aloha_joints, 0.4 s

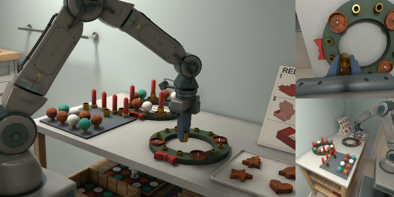R joints 24 27 -13 99 7 54 -131, 482 -287 73, 1 0 -100, 100 1 1, 26. Torso joints 394. Base. Camera -449 -787 491, 79 55 -28, 58 -82 3
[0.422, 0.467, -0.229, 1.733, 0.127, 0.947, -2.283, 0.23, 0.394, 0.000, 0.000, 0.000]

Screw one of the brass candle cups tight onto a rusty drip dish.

[0.567, 0.523, -0.183, 1.659, 0.109, 0.959, -2.599, 0.18, 0.394, 0.000, 0.000, 0.000]
